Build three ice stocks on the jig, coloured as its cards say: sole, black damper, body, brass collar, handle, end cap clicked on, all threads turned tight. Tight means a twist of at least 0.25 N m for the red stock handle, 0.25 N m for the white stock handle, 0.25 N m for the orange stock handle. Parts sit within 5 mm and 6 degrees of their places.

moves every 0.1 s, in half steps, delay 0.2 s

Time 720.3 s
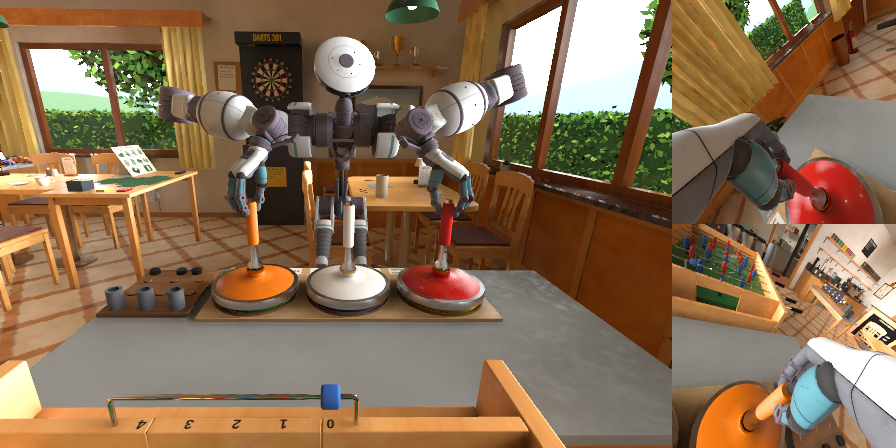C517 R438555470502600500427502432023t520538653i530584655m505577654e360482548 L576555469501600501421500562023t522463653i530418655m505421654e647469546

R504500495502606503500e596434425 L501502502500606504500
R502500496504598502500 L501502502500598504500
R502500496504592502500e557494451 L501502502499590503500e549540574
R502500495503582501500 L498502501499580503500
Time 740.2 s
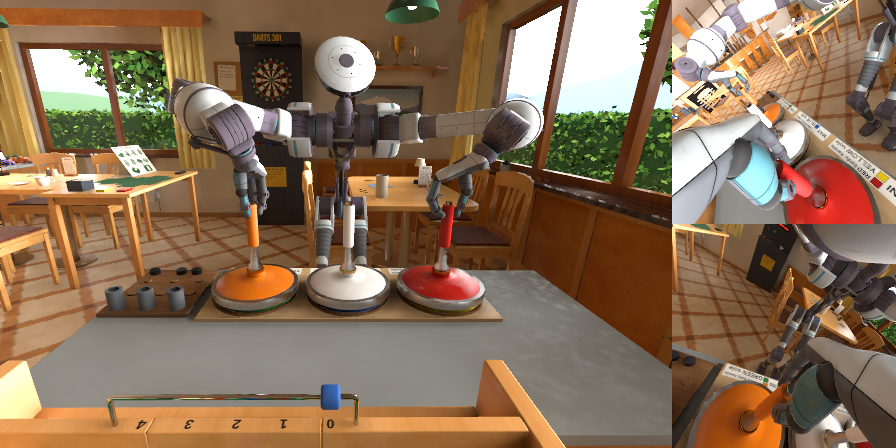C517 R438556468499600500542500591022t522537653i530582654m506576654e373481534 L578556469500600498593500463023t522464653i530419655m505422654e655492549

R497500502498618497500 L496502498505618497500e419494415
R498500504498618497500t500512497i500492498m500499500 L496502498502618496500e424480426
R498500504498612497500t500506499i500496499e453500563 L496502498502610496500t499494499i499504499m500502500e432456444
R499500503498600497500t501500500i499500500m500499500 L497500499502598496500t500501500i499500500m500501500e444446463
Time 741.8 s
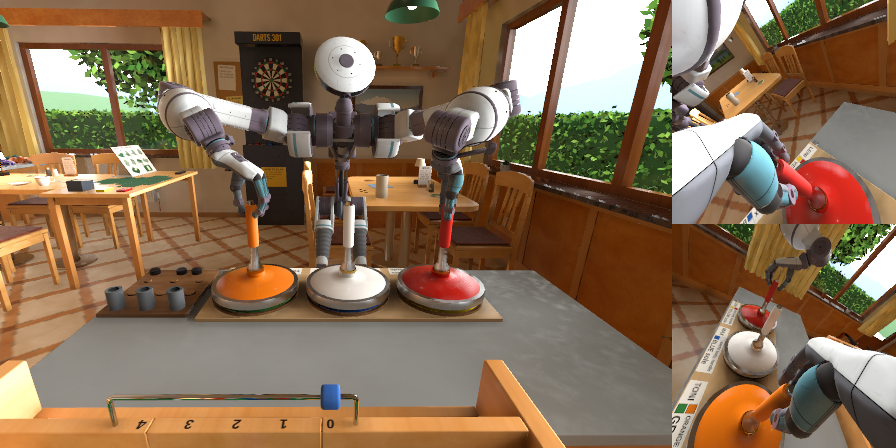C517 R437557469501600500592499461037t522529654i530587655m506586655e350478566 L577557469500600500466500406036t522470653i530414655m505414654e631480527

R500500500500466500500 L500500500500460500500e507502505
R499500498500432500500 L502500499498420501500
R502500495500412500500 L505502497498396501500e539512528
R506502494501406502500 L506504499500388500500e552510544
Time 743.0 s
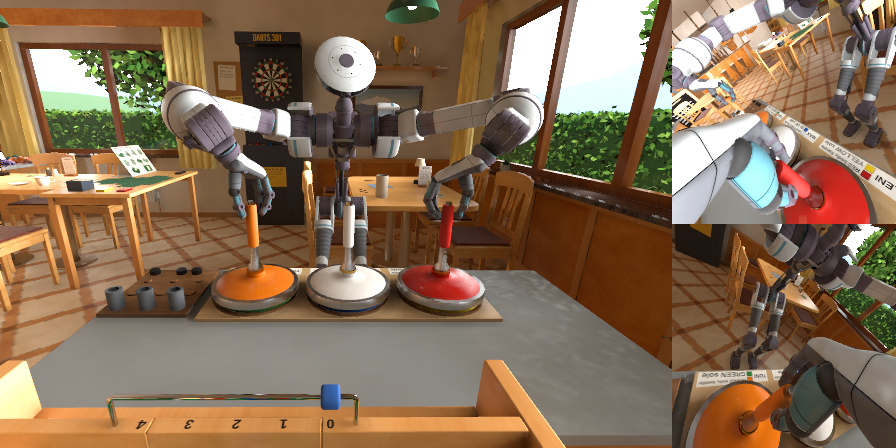C517 R438557468502600500547499588037t522529654i530586655m506586655e374482533 L577557469502600501599498486036t522471653i530414655m505414654e659482557

R501496502499434503500 L497496502497420502500
R503502501499438503500 L497500502497426502500
R502502499501444502500e525488483 L498500501497432502500
R502500499501446502500e527470487 L497500502498436501500e512496530
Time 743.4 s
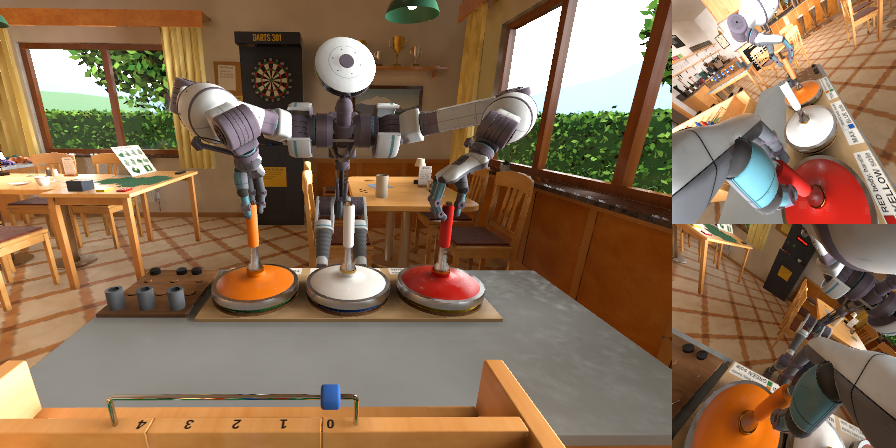C517 R438556469501600500497500600037t522529654i530586655m506586655e381480527 L577557470501600501589499546036t522471653i530414655m505414654e665478569

R503498501499448503500e526460492 L498500501497440499500e512514521
R501500502499448503500 L499502503499438498500e515534514
R503498501498448501500 L498498501497436499500e509536504
R500500500500448500500 L499500498497434499500e507538496
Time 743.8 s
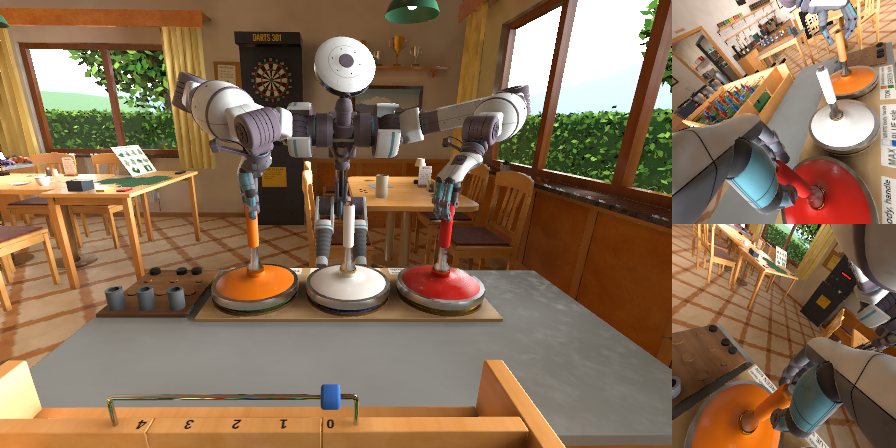C517 R438557469501600500459500591037t522529654i530586655m506586655e385474526 L577557470500600501560499580036t522471653i530414655m505414654e667480574

R499502503500446500500e509470504 L498500497497434499500e500536484
R499500503498438501500e512454509 L498498497499424498500e491532464
R501498502498428501500 L497500499499414498500
R501498502498420501500e491476517 L497498499498404497500
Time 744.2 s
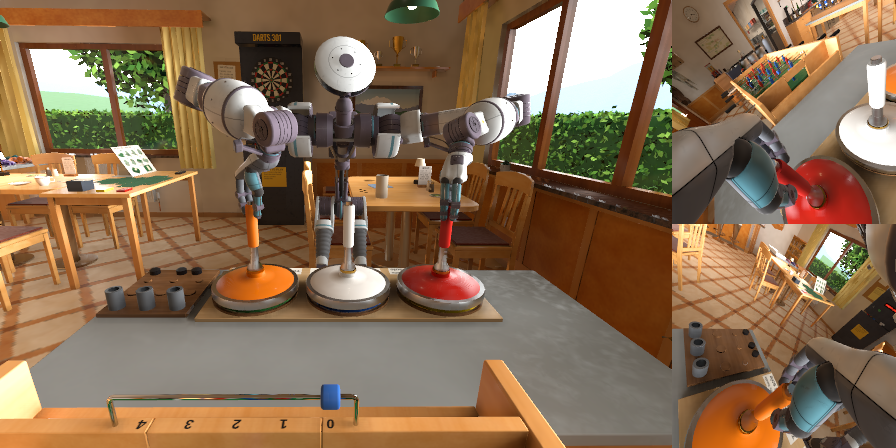C517 R438557469501600501428500570037t522529654i530586655m506586655e387469527 L577557470499600501518499598036t522471653i530414655m505414654e667487571

R497502502500414500500 L496498498498396497500
R497500502500410500500 L495498496500390496500e428470394
R497500502500406500500 L495500496500384496500e415470387
R499498503497404499500e437504554 L497498495500382496500
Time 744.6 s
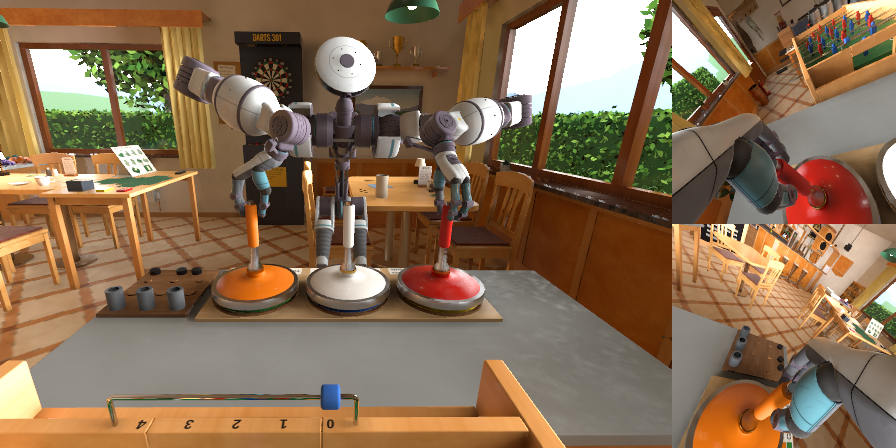C517 R438557469500600501402500519037t522529654i530586655m506586655e382465531 L577557470498600500451499587036t522471653i530414655m505414654e658484555

R499500503499402498500e421524563 L499500498502382495500e406458404
R498502504499402498500t500504500i500497500m500497500e410548572 L500500500502382496500t500496500i500503500m500503500e401432418
R496500500498402497500t500506500i500499500m500495500e406558581 L498494497502382496500t500494500i500505500m500505500e402424433
R494500501498418497500t500506500m500495500e414566576 L499496498502398496500i500505500m500505500e422446452
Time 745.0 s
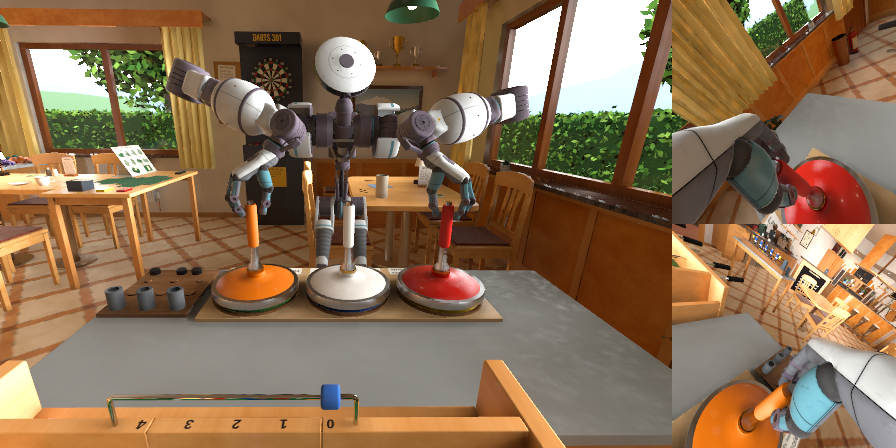C517 R438557470499600502412500452037t522529654i530586655m506586655e369469543 L577557469498600499403499524036t522470653i530414655m505414654e640476536

R497498502496452498500t499505500m500495500 L499498498502442496500t499495500i500501500m500505500
Rt499502500i500499500m500498500 L502498499502480496500t499495500m501500500
Rt500505498i500496499m500499499 Lt500498499i499505499m501502499
R502500499t501509497i500492498m500498499 L501500502t501493497i499508498m500503498
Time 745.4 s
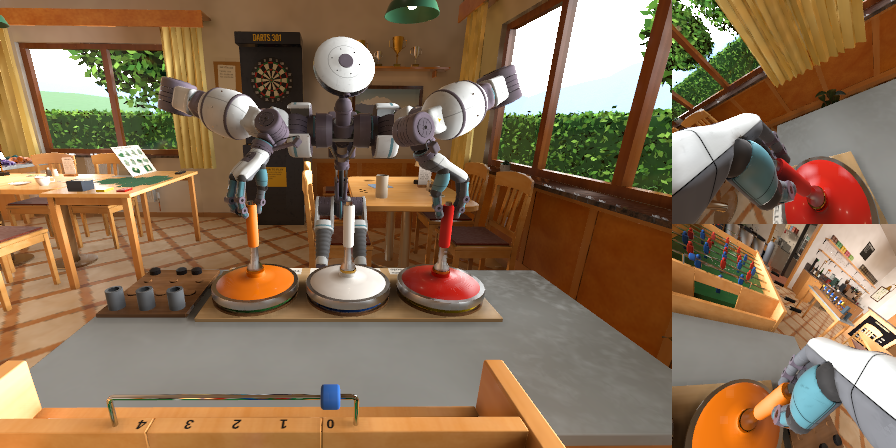C517 R437557470499600500444500417027t521536654i530586655m506580655e358477553 L576557468500600499405500468026t521464654i530416655m505419655e631469530

Rt501513496i500489497m500497498 Lt502487496i500510497m500505498
Ri500490498 Li500508498m500503499
R501500497 Lm500503499
Rm500498500 Lt501492498i500506499m500502500
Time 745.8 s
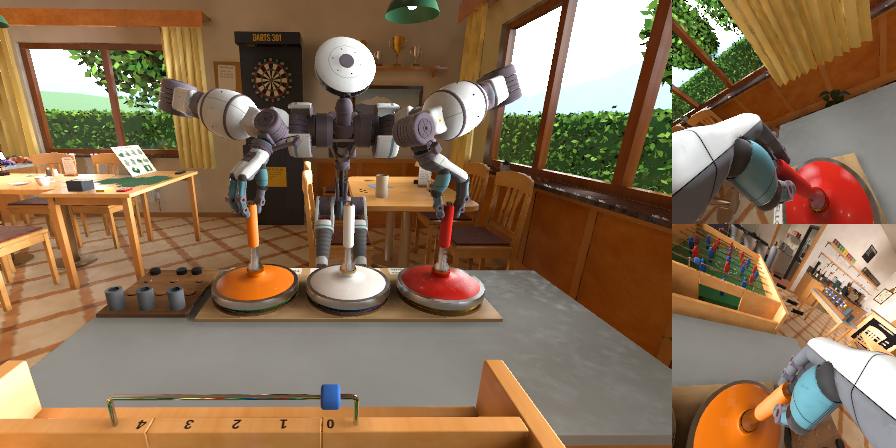C517 R438557470500600500443500418023t521538653i530584654m506578653e358477553 L577557469501600500405501468024t521463653i530418654m506420654e630469530

Rt502512497
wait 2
R501500497502534499500 L500500500501542502500e517490518
R500500496502568499500 L500500500501586502500
R502500495501586502500 L500500500501610502500t500491498i499508498e557486555
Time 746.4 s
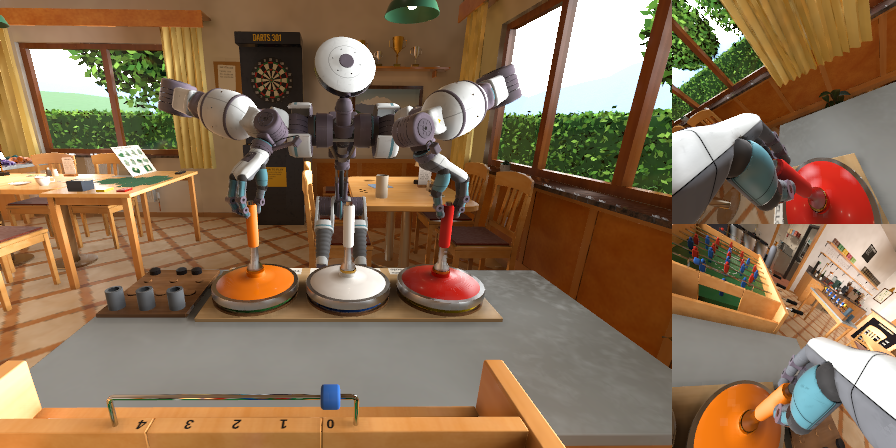C517 R437557469500600500442500418023t521537653i530583654m505578654e359477551 L576557469501600500405501469024t522463653i530418655m506420654e631468531

R502502496501586502500 L501502502499612503500t500490498m500502499
R501502497501588502500e565492436 L499502503499612503500t501488497i500509498m500503499e590536578
R501502497501588502500e569474443 L498502504499612503500t501487497e604566590
R500502496502588503500t507513497i499493498e566468451 L499502503499612503500
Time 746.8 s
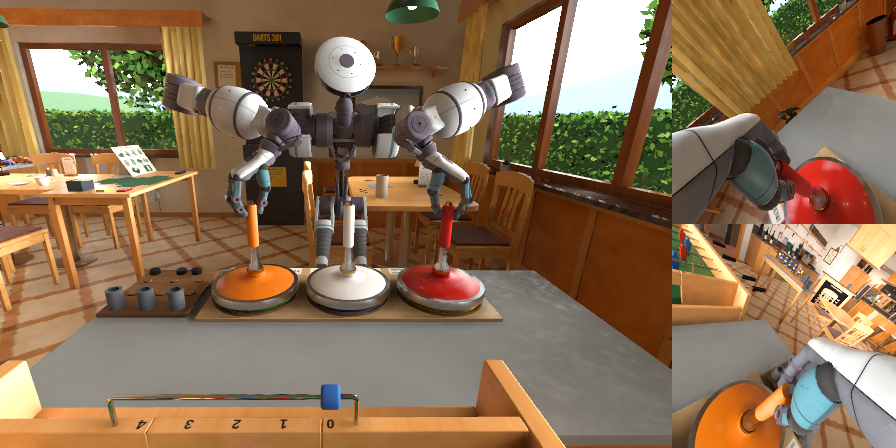C517 R438557469501600500407501463023t518537653i531582654m505578654e371475538 L576557469500600501409500542024t522463653i530418655m505420654e644469543

R500500496504588502500e566462458 L501502502499612503500i499510497
R498500497503584501500t510512497e554476465 L501502502499606503500e575554600
R497500495501578502500 L501502502499598503500
R497502495501570502500 L501502502500588504500
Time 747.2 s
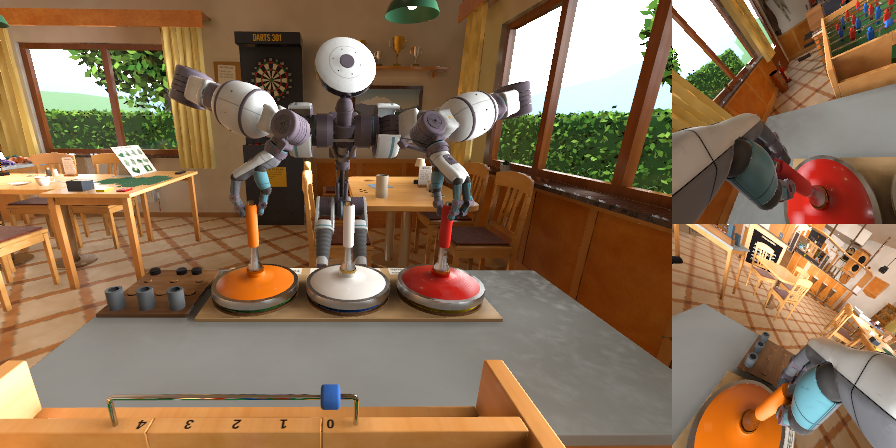C517 R438557469501600500403501523022t516538652i531583654m506578654e383469530 L576557469501600501465500594023t522463653i530418655m505420654e661480562

R498502497503564501500 L501502502500580504500e533526557
R496502498502560499500 L500502500500576504500
R496500498502550499500t509513497e506504494 L500502500499564503500t496489497
R497500499500534500500 L502502499499544503500
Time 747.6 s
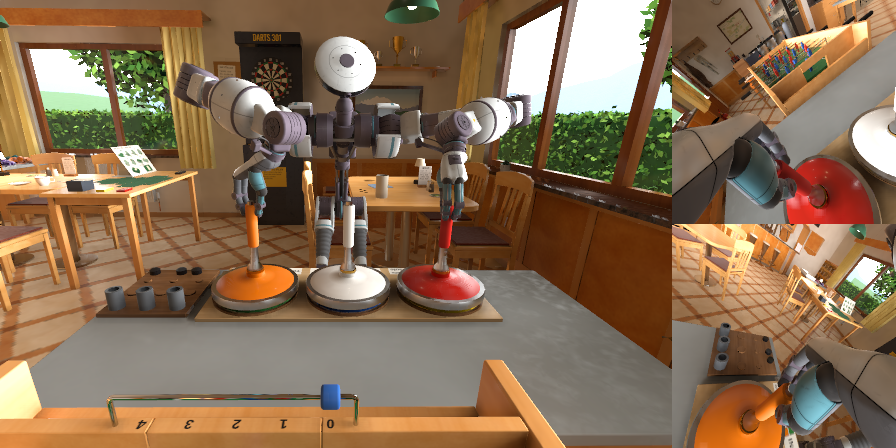C517 R438557468500600500424500565023t519537652i531582654m505578654e386472526 L576557470501600500525499597022t525462653i530419654m505420655e668486572

R498500501501524502500 L504502500499528503500
R498500501502520499500 L504502500501522502500t493489497i500506499m501504498
R500500500502518499500 L503502498501522502500e501500502
R497502499500518500500 L503502498501522502500t491490496m501505498
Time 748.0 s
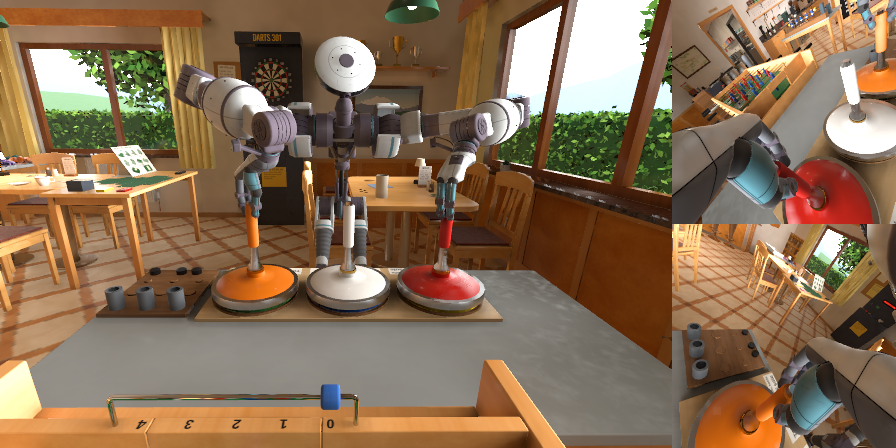C517 R438557468500600500440500580023t521537653i531582654m505578654e386472526 L576557470501600499552500586021t527461653i530421654m505419655e669487574

R500502500500518500500 L505502497501522502500
R500500500500518500500 L505502497500522500500
R500500500500518500500 L505502497500524500500
R500500500500500500500 L500500500500500500500t490490497i500505498
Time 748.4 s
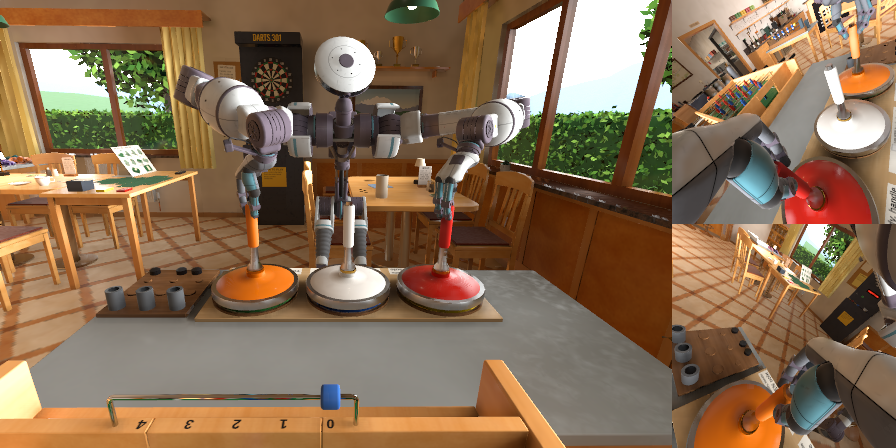C517 R438557468500600500450500587023t521537653i531582654m505579654e386473526 L576557470500600500564500577020t526461652i530421654m505419654e669488574

hold
hold
Li500502500m501506498
hold
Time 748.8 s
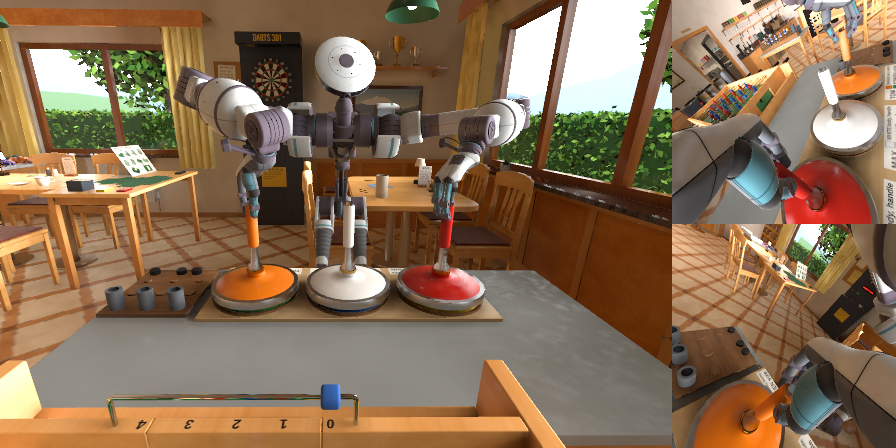C517 R438557468500600500451500587023t521537653i531582654m505578654e386473526 L576557470500600499565500576020t525461653i530423654m505419655e669488574

Rt506512497 Lt493492497
R500500500500498500500t503505499i499497500m500499500 Lt496496499i500501499m500503499
R500500500501494502500t500499500i500501500m500501500 L502498496t500501500i500500499m499500500
R500500500501492502500 L502498496500498500500i500499500m500499500
R500502500500492500500m500501500 L503500498502494499500i500499500
R500500500500492500500t500499500i500501500m500501500 L502500499502492499500t499500500i500499500m501499500
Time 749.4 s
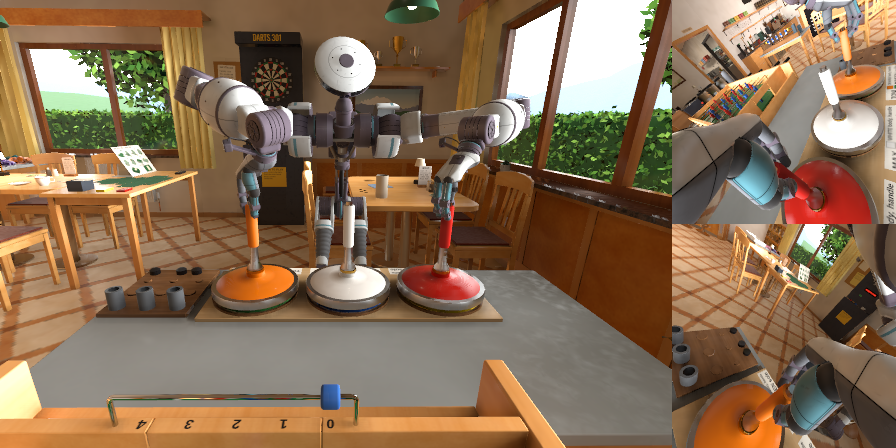C517 R438557468500600500448500585026t521535653i531584654m505579654e386473525 L576556470500600499565500576023t526463653i530422653m505418655e669488574

R500500500500492500500t500498500i500502500m500503500 L502500499500490500500t499501500i500498500m500498500
Rt500496500i500504500m500504500 L502500499500490500500t499504500i500495500m500495500
Rt500497500i500502500 L502500499500492500500t499504500m500497500
Rt501497500m500503500 L500500500500494500500i500498500
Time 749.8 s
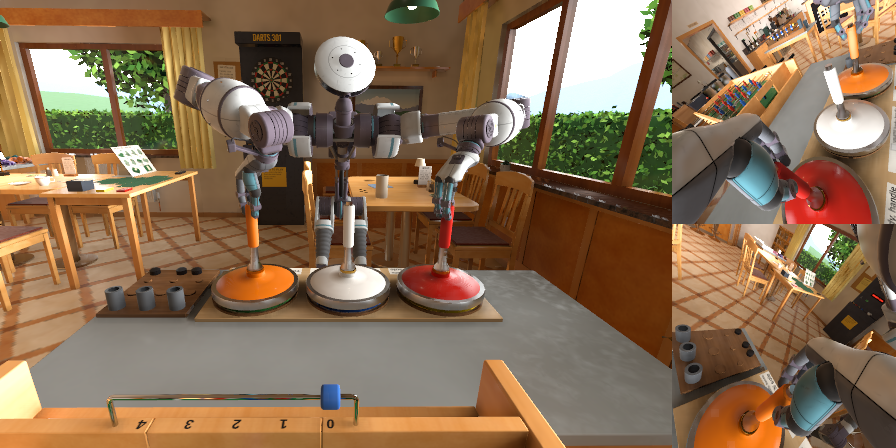C517 R438557468500600500444500583031t521533653i531586654m505582654e386473526 L576556470500600500560500580028t525465653i530419654m505415655e669488574

Ri499499500m500503500 Lt498502500i500499501
Lt497502500i500498501
hold
Ri500501500 Lt498500500i499500500m501502499
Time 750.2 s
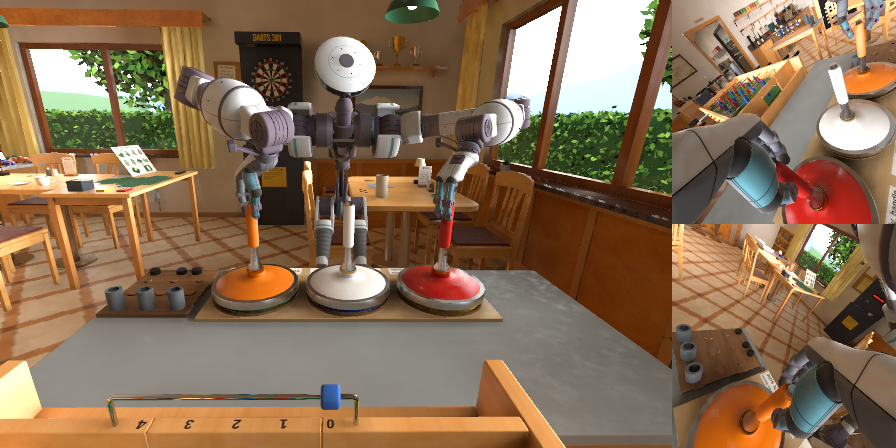C517 R438557468500600500444500583035t521530653i530586654m505586654e386473526 L576556470500600500558500582033t523468653i530416654m505413655e669488574

R499500498t500504500i500497500m501496500 L502500499t499496500i499504500m501505500
Rt500507500i500494500m501493500 L502500496t499493500i500508500m500508500
Rt500510500i500491500m500490500 L504500495t500490500i500510500m500510500
Rt500501500i500501500m500501500 Lt500499500i500501500m500501500
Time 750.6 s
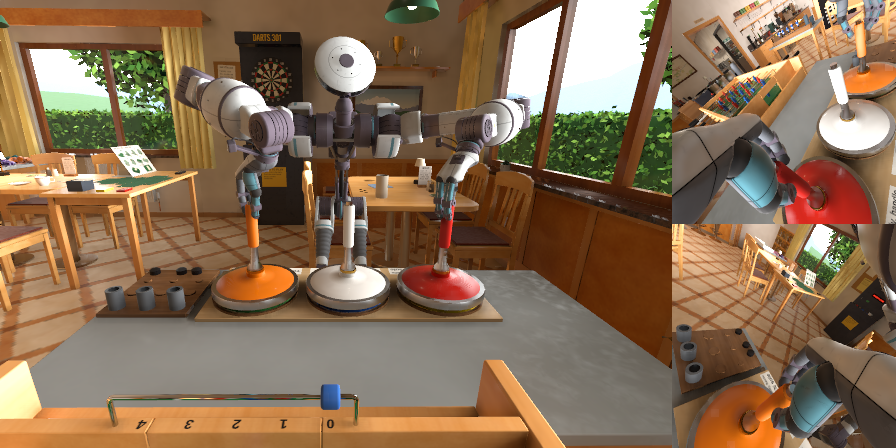C517 R438557468500600500444500583029t522534653i530584654m506582654e386473525 L577556470500600500558500582027t521466653i530419655m506418655e669488574

Rt501505498i500497498m500501499 L503502498t501490497i500505498m500501498
Rt502515495i500491497m500498498 Lt502481494i499511496m500505497
R500500500500506500500t502519494i500487497m500495498 L503500498500508500500t502476492i499515495m500508497
R500500500500516500500 L503500498500518500500i499515495
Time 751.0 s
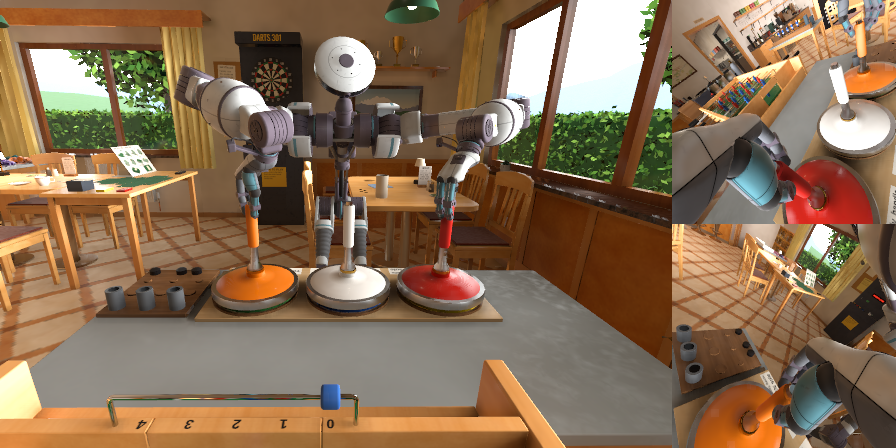C517 R438557468500600500444500583025t522537652i530583654m506581654e386473525 L577557470500600500558500582023t522464653i530420655m506420654e669488574

R499500498500524500500t502520494i499486496m500494498 L503500498500522500500t501476492i500517494m501508497e498498497
R501500497500526500500t503521494i499485496 L503500498500524500500
R502500499500526500500t504522493m501493498 L502500499500526500500i499518494
R502500499500526500500m501493498e498496504 L503500501501526502500
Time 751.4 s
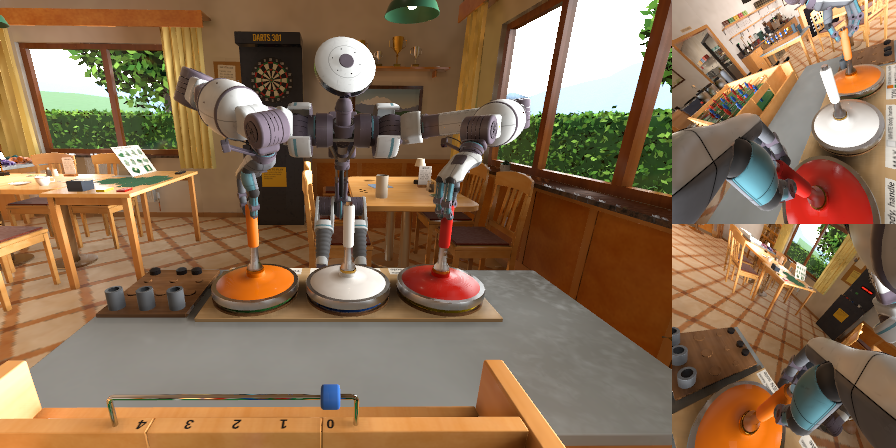C517 R438557468500600500456500590023t519538652i531581654m505580653e386474525 L577557469500600500569500573022t525463653i531420654m506421654e669488574

R502500499499526498500t506522493i498485495 L503500501501526502500t496476492
R502500499499526498500t508522493 L503500501500526500500
R502500499499522498500 L503500501500522500500
R503500498500516500500 L502500499502516499500
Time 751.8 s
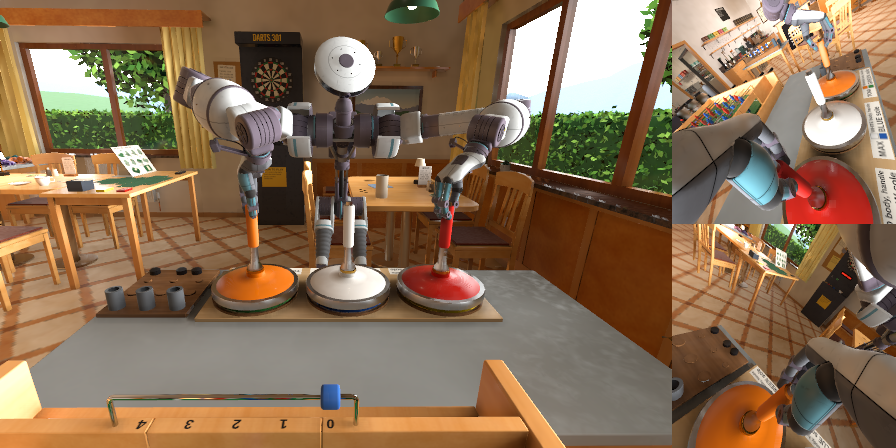C517 R437557468500600500472500596022t517538652i531581654m506580654e385474526 L577557469500600500580500560021t526463653i529420655m506422654e668489572

R504500500500512500500t510522493 L503500501502512499500t494477492m501506498
R504500500500510500500 L503500501500512500500
R504500500499510498500 L503500501501510502500
R504500500499510498500 L503500501501510502500t492477492
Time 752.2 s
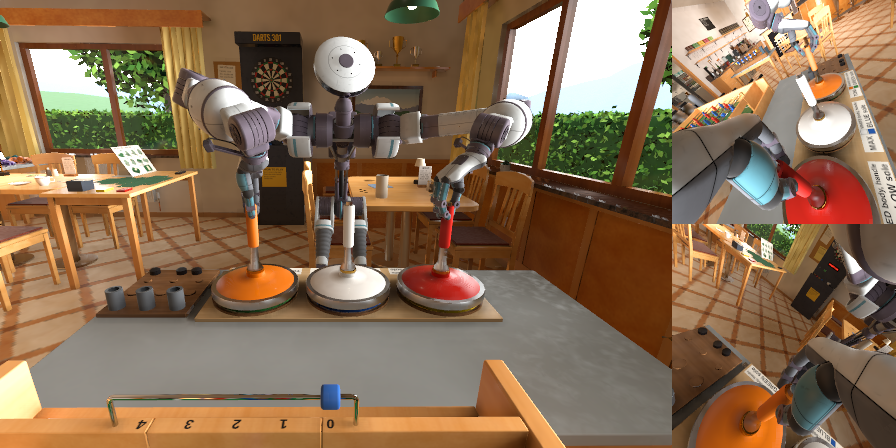C517 R437557468499600501480499598022t517538652i531581654m506581654e385474526 L577557469500600500585500552021t527462653i529420655m506422654e668490571

R503500501500498500500t511522493m500492497 L503500501500498500500
hold
L503500501t491477492
hold
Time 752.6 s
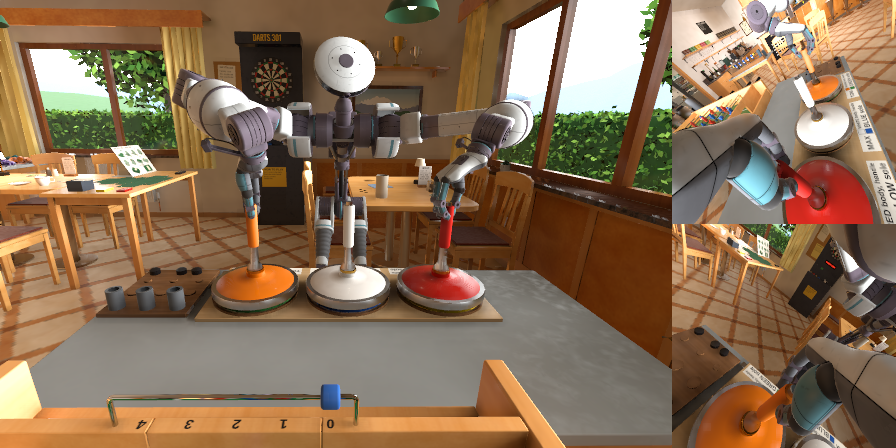C517 R437557468500600501480499598022t518538652i531581654m506580654e385475526 L577557470500600500585500553021t526462653i529419655m506421654e668490571

Rt512522493
L503500501500504500500t490477492
L503500501500510500500
L502500503500516500500
L502500503502518499500
L503500501502518499500
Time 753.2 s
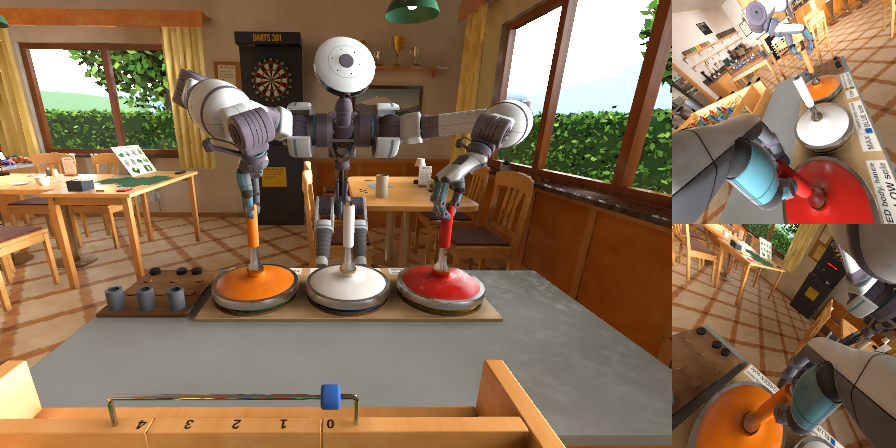C517 R437557468500600501480499598022t521538652i531580654m505580654e385475526 L577557470500600499587501548021t525462653i529420655m506421654e668491571

Lt489479492i500519494m501508497
hold
L503500501500504500500
R502500499500500500500 L502500499500500500500
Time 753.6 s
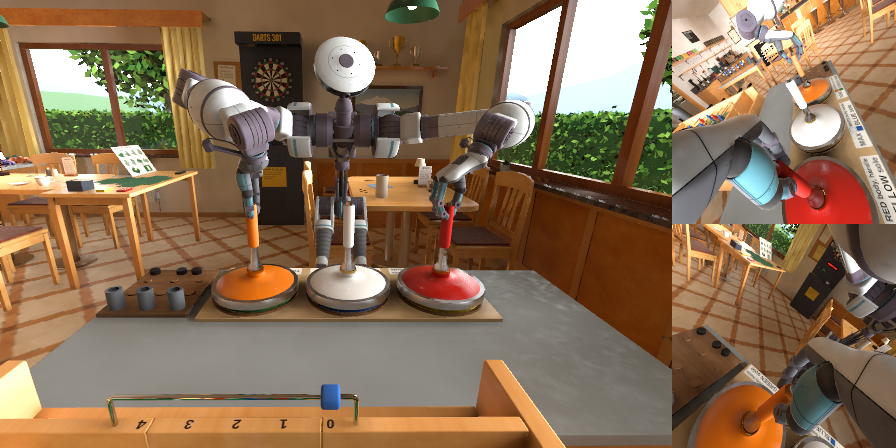C517 R437557468500600501480499598022t521538652i531580654m505580654e385475526 L577557470500600500591500542021t525462653i530421654m505421654e667491569

hold
hold
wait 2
R503500501500498500500t506515496i499491497m500495498 L502500499502500499500t495486496i500511497m501505498
R503500501497494499500t502503499i500498499m500499499 L502500499502496499500t498497499i500503499m500501499
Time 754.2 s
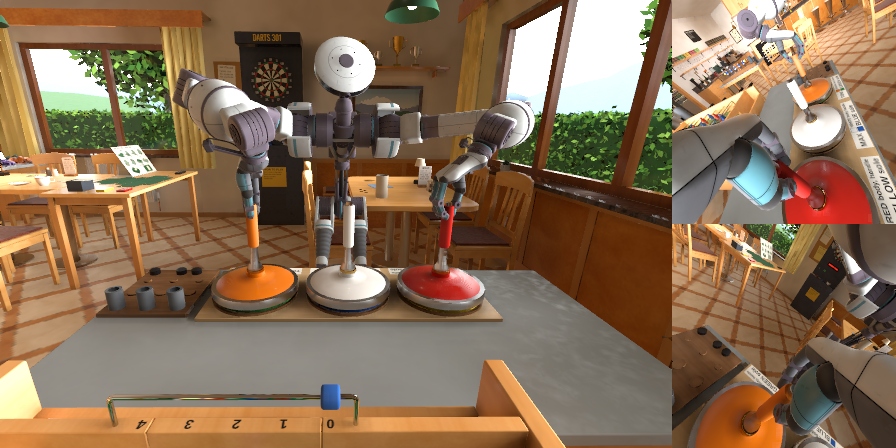C517 R437557468500600501479499598022t521538652i531581654m505580654e385475526 L577557470500600499590500543021t525462653i530421654m505421654e667491570

R500500500497494499500t500499500i500501500m500501500 L502500499500494500500t500501500i500499500m500499500
R500500500500494500500 L503500501500492500500
R502500499500492500500m500501500 L503500501500492500500t499500500i499499500m500499500
R502500499500492500500t500499500i500501500m500501500 L502502499500494500500t499501500
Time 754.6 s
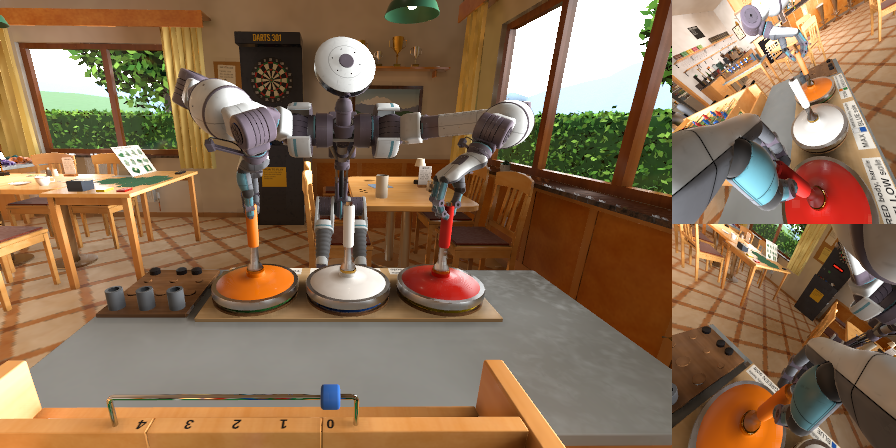C517 R437557468500600500475500597026t521536652i531582654m505581654e385474526 L577556470500600500588500548024t525463653i530419655m505419654e668491570

Rt500497500i500503500m500504500 L500502500500496500500t499504500i500497500m500497500
R500500500500498500500t500490500i499509500m501509500 Lt498509500i500493500m501493500
Rt500489500i499511500m501509500 Lt498511500i500489499m501488500
Rt500492501i499506501m500506501 Lt498508500i500492500m501492500
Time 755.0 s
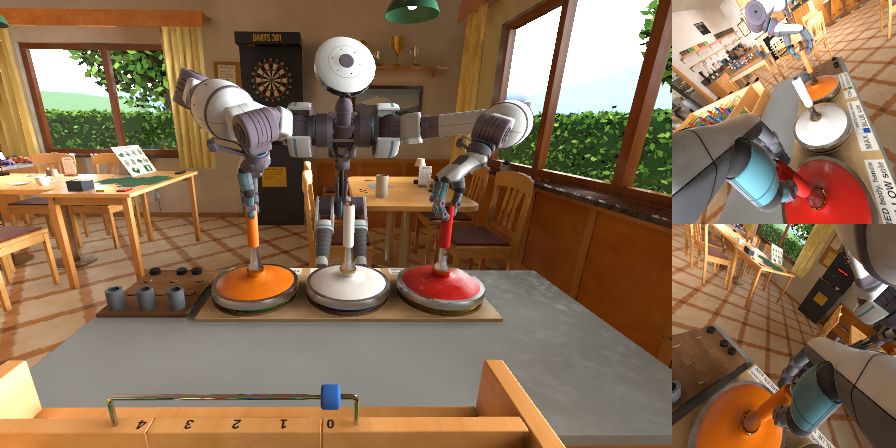C517 R437557468500600500471500596034t521532652i531587654m505586654e385474526 L577557470500600500586500550033t524468653i530415655m505415654e668491571

Rm500502501 Li500497500m500497500
Ri500499500 Lt499502500
R500494500t500499500m500501500 L500494500t499502500i500499500m500499500
R500480500 L500488500i500499500m500499500
R500462500i500501500 L500476500
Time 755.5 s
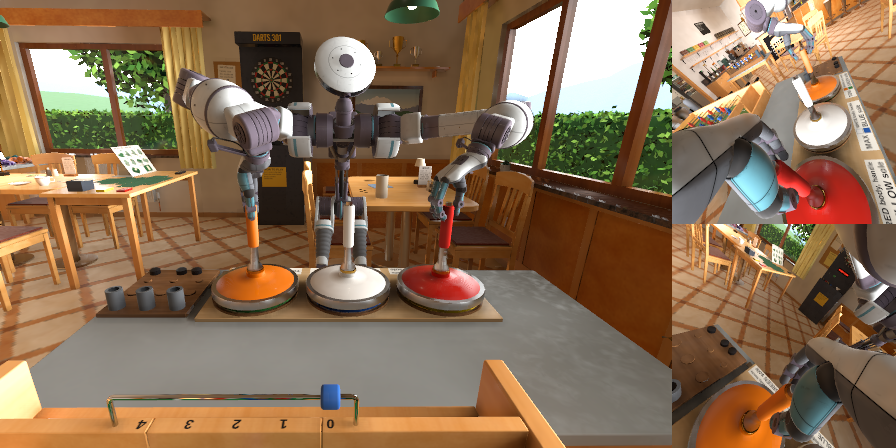C517 R437557468500600500471500596048t521524653i530592655m506592654e385474526 L577557470500600500586500550048t522476653i530407655m506407654e668491571

R500446500 L500466500
R496430498e503466510 L500452500
R494412494e506460510 L502442499
R488406484e512456509 L505434502
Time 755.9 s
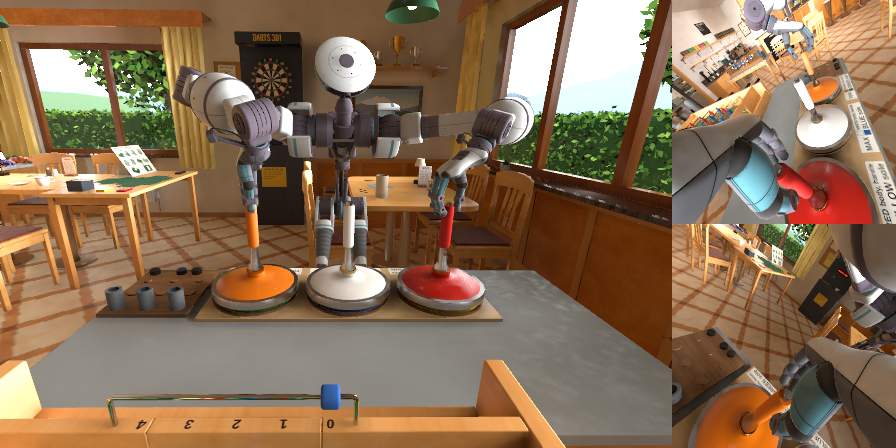C517 R437548468500600500471500596050t521523653i530593654m506593654e385470528 L577551470500600500586500550050t522477653i530407655m506406654e668490571

R479408471e526438509 L511434503e498478508
R459442464e526444509 L519432505
R437496469e502480508 L526434506
R419550486e472520511 L538446511502496499500
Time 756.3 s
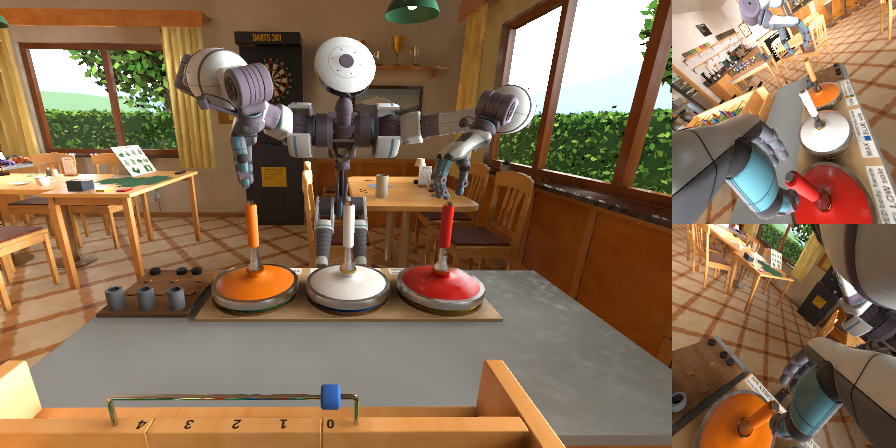C517 R434530463500600500471500596050t521523653i530593654m506593654e389459530 L579538470500600500586500550050t522477653i530407655m506406654e668485573

R412568506e452532520 L547452510502488499500
R413572524500494500500e443532530 L556468514502478499500
R419568535498482501500e441526538 L565480518500468500500
R422566542499466503500 L570494522500462500500
